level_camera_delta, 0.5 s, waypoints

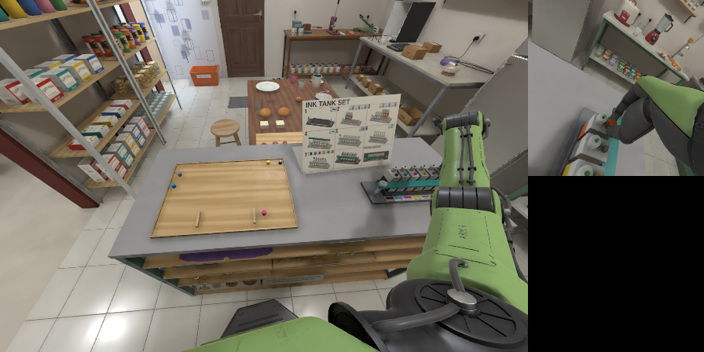R 667 463 441, 6 100 0, 100 -6 -5, 3, tips 16 34 124, 17 59 126, 7 45 63, -10 43 56. Base. Camera 584, 0 75 66, 100 0 0

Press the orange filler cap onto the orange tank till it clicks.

R498496500500500500509t500494500i498507500m500501503r500499504 B500500500
